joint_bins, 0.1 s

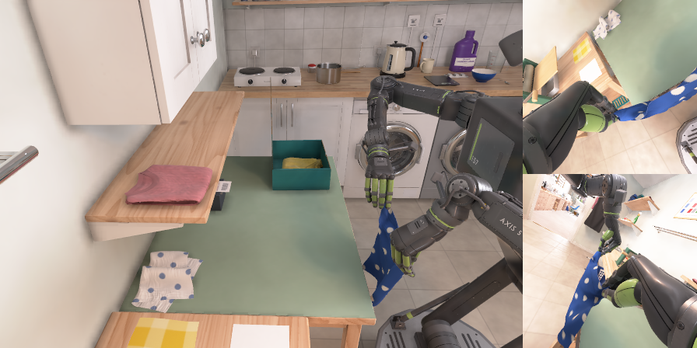R joints 92 47 -107 125 107 -10 -21, 352 26 1037, 1 51 -86, 17 85 50, 0, tips 15 40 124, 21 51 126, 4 48 125, -13 46 122, -28 49 109. L joints 82 74 -77 141 66 -84 68, 356 245 1026, -14 0 -99, -99 -1 14, 0, tips 15 -43 124, 22 -53 126, 5 -44 124, -12 -47 122, -28 -49 110. Torso joints 460. Base. Camera 648 851 1625, 6 -86 -51, -100 -5 -3

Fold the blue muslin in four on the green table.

119 129 138 123 134 121 119 0 128 128 128 128 128 128 128 128 128 128 128 128 128 128 128 126 126 129 124 126 129 126 0 128 128 128 128 128 128 128 128 128 128 128 128 128 128 128 127 128 128 128
